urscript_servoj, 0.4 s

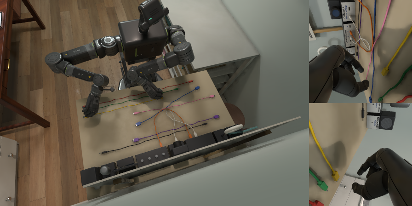R joints 103 84 -85 137 32 -98 28, 441 -458 67, 2 -78 -63, 100 3 -1, 9, tips 15 30 124, 15 64 125, 6 43 74, -10 40 66, -21 39 59. L joints 131 -11 -109 101 83 -115 83, 439 9 68, 1 78 -63, -100 1 -1, 9, tips 15 -29 125, 15 -63 126, 6 -43 74, -10 -40 67, -21 -39 60. Torso joints 130. Base. Camera 896 -228 997, -39 18 -90, 30 95 6
servoj([1.7963, 1.4682, -1.4909, 2.3963, 0.5664, -1.7047, 0.4811]) # right
rq_move(231) # right
set_thumb([0.015, 0.030, 0.124]) # right
set_index([0.015, 0.064, 0.125]) # right
set_middle([0.006, 0.043, 0.074]) # right
set_ring([-0.010, 0.040, 0.066]) # right
set_little([-0.021, 0.039, 0.059]) # right
servoj([2.2924, -0.1897, -1.8975, 1.7589, 1.4403, -2.0135, 1.4560]) # left
rq_move(230) # left
set_thumb([0.015, -0.029, 0.125]) # left
set_index([0.015, -0.063, 0.126]) # left
set_middle([0.006, -0.043, 0.074]) # left
set_ring([-0.010, -0.040, 0.067]) # left
set_little([-0.021, -0.039, 0.060]) # left
set_torso([0.130])
set_base([0.000, 0.000, 0.0000])

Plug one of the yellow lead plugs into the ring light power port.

servoj([1.7411, 1.4716, -1.5229, 2.4014, 0.5069, -1.6853, 0.5344]) # right
rq_move(221) # right
set_thumb([0.015, 0.027, 0.124]) # right
set_index([0.015, 0.066, 0.125]) # right
set_middle([0.006, 0.044, 0.074]) # right
servoj([2.2504, -0.2107, -1.9282, 1.7522, 1.4186, -2.0011, 1.4880]) # left
set_index([0.015, -0.064, 0.126]) # left
set_base([0.000, 0.000, 0.0002])
